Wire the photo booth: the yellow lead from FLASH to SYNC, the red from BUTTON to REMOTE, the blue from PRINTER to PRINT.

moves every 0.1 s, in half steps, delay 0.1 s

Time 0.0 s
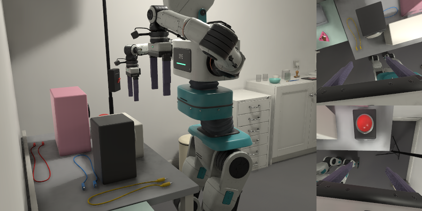C514 R463591671500600500470500595128e516522724 L500554522500600500470500595128e540509463

hold
R500500498
R495500491498500500500
R489500479494500499500
R483500466491500497500
R476500451490500498500
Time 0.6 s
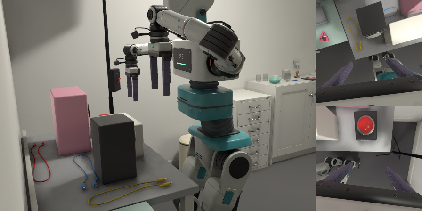C514 R462590668500600498470502595128e514523724 L500554522500600500470500595128e540509463

R470496438488500498500
R467490428485498496500
R465486418485496496500e424530469 Le500502500
R466480410489496496500e417520460
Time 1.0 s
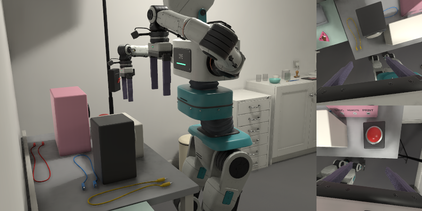C514 R456589655503599489470512595128e501531721 L500554523500600500470500595128e540509463

R464470400491494497500e405508446
R470466401495492497500e410498441
R478462408498492500500e417486434
R482460414502492502500e427476432 Le500500500
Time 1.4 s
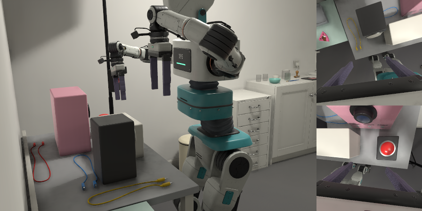C514 R449584635507598483466518592128e482533709 L500554522500600500470500595128e540509463

R485458419504492501500e437466431
R489460427507494503500e447460433
R492462438507496505500e458462436
R496466450507496505500e469464446
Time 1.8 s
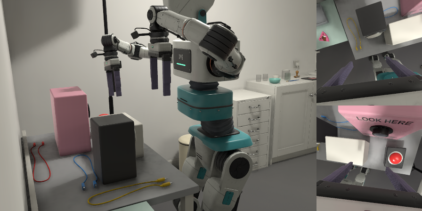C514 R445575617507599487461514591128e467526694 L500554522500600500470500595128e540510463

R498472460507496505500e476468451
R499478470507498503500e484474464
R499488482505500503500e493480479
R499494492e496494490
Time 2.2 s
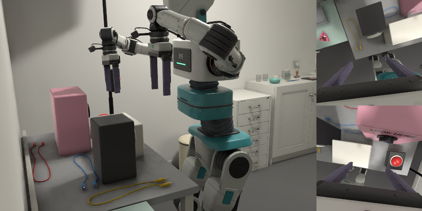C514 R444568608504600493458508591128e461519683 L500554522500600500470500595128e540509463

R500498498
hold
hold
hold
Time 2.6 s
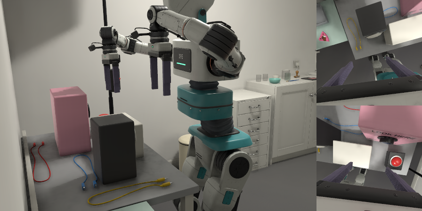C514 R444567607503600494458507591128e460518681 L500554523500600500470500595128e540509463

R501508484502500498492
R500516464503498495484
R498524438507498493500
R500532419509500491476
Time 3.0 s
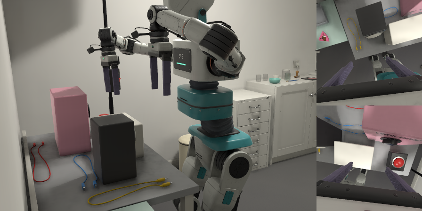C514 R444570601505600496458506590128e459518677 L500554523500600500470500595128e540509463

R500538409508500489500
R496538408508498489500e483506391
R492538408509498491500
R490540410509500491500
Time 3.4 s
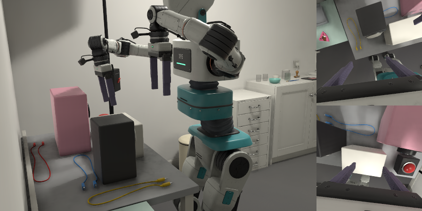C514 R444578581515599504457503590104e453520654 L500554523500600500470500595128e540509463

R483540418507500491500
R477536431505500493500
R474528451504500497500
R475520471502500500500
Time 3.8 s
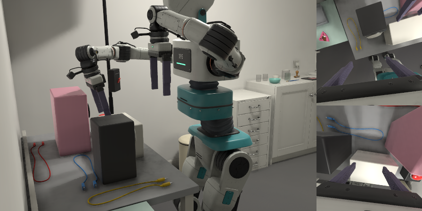C514 R440586564522597510458501591104e455524629 L500554522500600500470500595128e540509463

R482510487
R489506494
hold
hold
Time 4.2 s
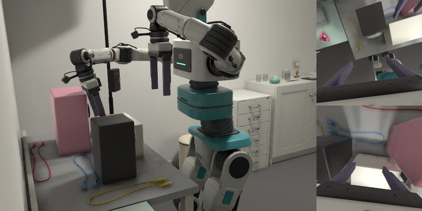C514 R437588562522597510458500591104e457525621 L500554523500600500470500595128e540509463

R498498500500500500500
hold
R500500500
hold
hold
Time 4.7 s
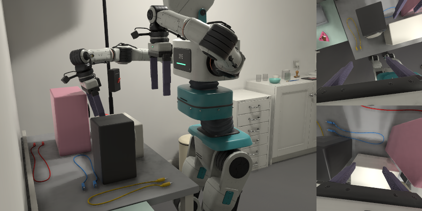C514 R436588562522597510458500591104e457525621 L500554522500600500470500595128e540509463

R500520500
R500544500
R500564500
R498576500
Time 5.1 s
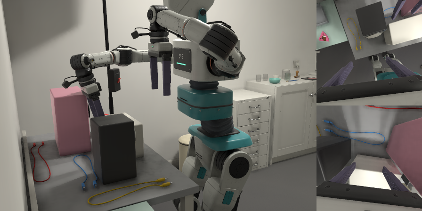C514 R436595562522597510458500591104e457528621 L500554522500600500470500595128e540509463

R498582498
R500580498
R500570500
R500558500
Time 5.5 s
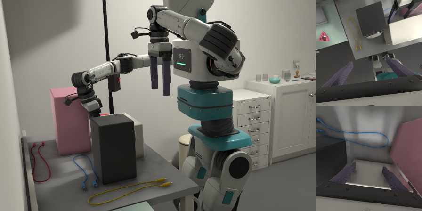C514 R436612562522597510458500591104e458537620 L500554522500600500470500595128e540509463

R502546502
R505536503
R511522506
R519506507
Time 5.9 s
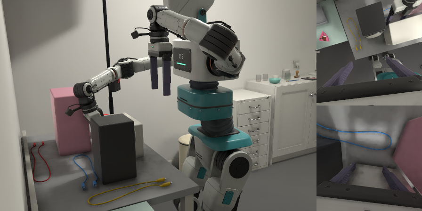C514 R437622562522597510458500591104e458543619 L500554522500600500470500595128e540509463

R522500511
R530500513
R541500516
R547500519
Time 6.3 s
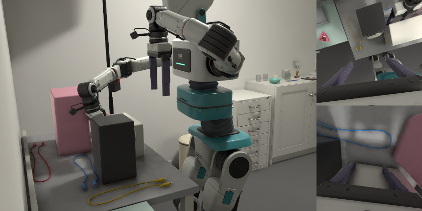C514 R439622563519598509457500590104e456542625 L500554522500600500470500595128e540509463

R552502520
R556504522
R556504522
R554504522
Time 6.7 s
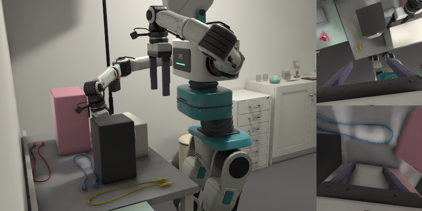C514 R443622565517598508457500590104e455542630 L500554522500600500470500595128e540509463

R546504519
hold
hold
hold
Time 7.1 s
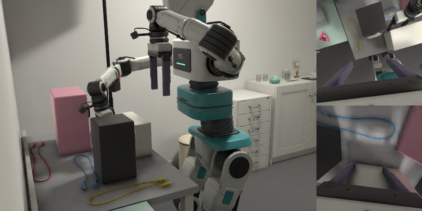C514 R447622567518598508456500590104e454542633 L500554522500600500470500595128e540509463

R523502506
R523502506503504491508
R514500502
R499496496505502491516
R489478492
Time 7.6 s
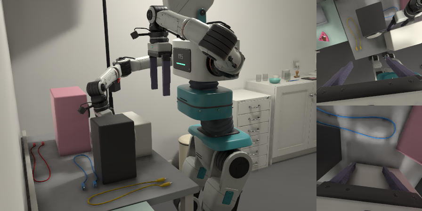C514 R447622567520598509456501590105e454542632 L500554523500600500470500595128e540509463

R482452489502504498512
R485432492
R491422497
R494416503500500500500
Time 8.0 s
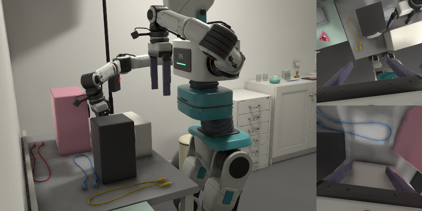C514 R444610565522597510458500591128e455538628 L500554523500600500470500595128e540509463

R491412507
R486418528498500502500
R480432556497500507500
R474452581495498509500e490464593
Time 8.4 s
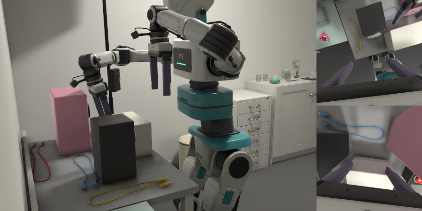C514 R441592569520598509457500591128e454529632 L500554522500600500470500595128e540509463

R473474597496498511500
R474490603496498511500
R474496603494498511500
R474500605494498511500
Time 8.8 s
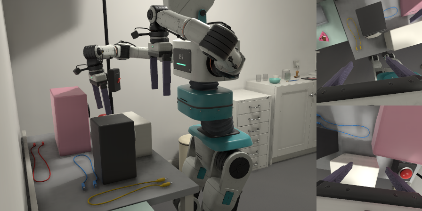C514 R435587591511599505456501590128e453523655 L500554522500600500470500595128e540510463

R474502607496498511500
R474506605496498511500
R476508605496500513500
R476514603496500513500
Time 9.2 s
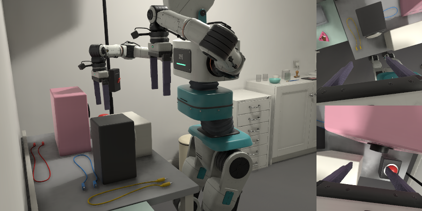C514 R430588614502600500455501589128e459525680 L500554522500600500470500595128e540510463

R476522603494498511500e556508586
R479534596494498511500
R481544586496498511500
R486548565497498509500
